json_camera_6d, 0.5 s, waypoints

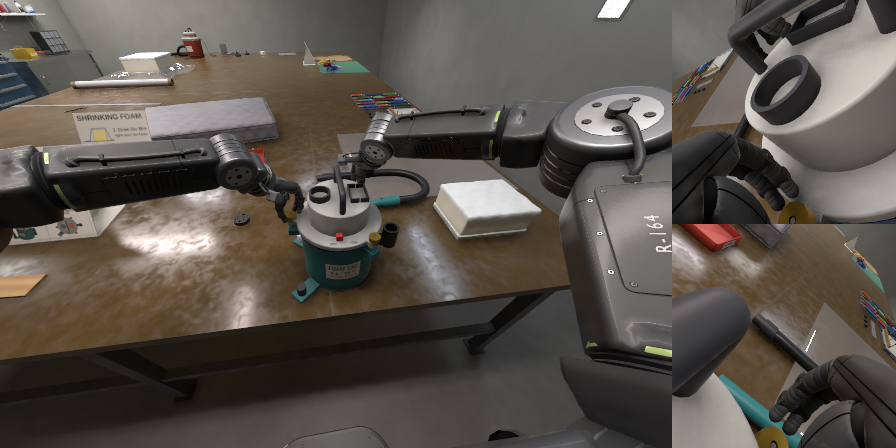R 64 -108 632, -1 73 69, -13 -68 72, 31, tips 12 17 105, 20 61 106, 5 61 105, -8 34 52, -19 33 47. L -110 -26 546, 0 73 69, -53 58 -62, 31, tips 13 -17 105, 20 -61 106, 5 -61 106, -8 -34 51, -18 -33 47. Base. Head -8 43. Camera 568, 0 -73 -68
{"right": {"position": [0.064, -0.108, 0.632], "rotation": [-0.991, 0.089, -0.101, -0.135, -0.683, 0.718], "gripper": 0.031, "thumb": [0.012, 0.017, 0.105], "index": [0.020, 0.061, 0.106], "middle": [0.005, 0.061, 0.105], "ring": [-0.008, 0.034, 0.052], "little": [-0.019, 0.033, 0.047]}, "left": {"position": [-0.110, -0.026, 0.546], "rotation": [0.847, 0.364, -0.387, -0.531, 0.582, -0.616], "gripper": 0.031, "thumb": [0.013, -0.017, 0.105], "index": [0.020, -0.061, 0.106], "middle": [0.005, -0.061, 0.106], "ring": [-0.008, -0.034, 0.051], "little": [-0.018, -0.033, 0.047]}, "base": [0.000, 0.000, 0.000], "head": [-0.143, 0.750]}

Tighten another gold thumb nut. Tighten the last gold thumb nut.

{"right": {"position": [0.064, -0.108, 0.631], "rotation": [-0.804, 0.405, -0.435, -0.594, -0.551, 0.586], "gripper": 0.031, "thumb": [0.012, 0.018, 0.104], "index": [0.020, 0.061, 0.106], "middle": [0.005, 0.061, 0.105], "ring": [-0.008, 0.034, 0.055], "little": [-0.018, 0.033, 0.049]}, "left": {"position": [-0.110, -0.025, 0.546], "rotation": [0.998, 0.038, -0.045, -0.059, 0.682, -0.729], "gripper": 0.031, "thumb": [0.013, -0.017, 0.105], "index": [0.020, -0.061, 0.106], "middle": [0.005, -0.061, 0.105], "ring": [-0.008, -0.034, 0.055], "little": [-0.018, -0.033, 0.048]}, "base": [0.000, 0.000, 0.000], "head": [-0.142, 0.750]}
